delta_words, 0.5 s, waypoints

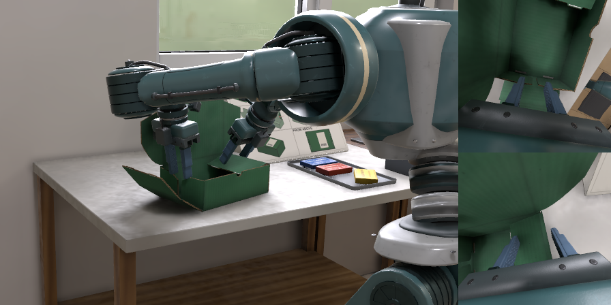R 26 386 1560, -42 82 40, 69 0 72, 64. L -100 384 1400, 12 99 12, 70 0 -71, 39. Base. Camera 465, 1 23 97, 100 -3 0

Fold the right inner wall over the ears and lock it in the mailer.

R right 7 down 41 away 7 tipright 1 close 20 L left 1 down 10 tipnear 1 open 1 B500500500
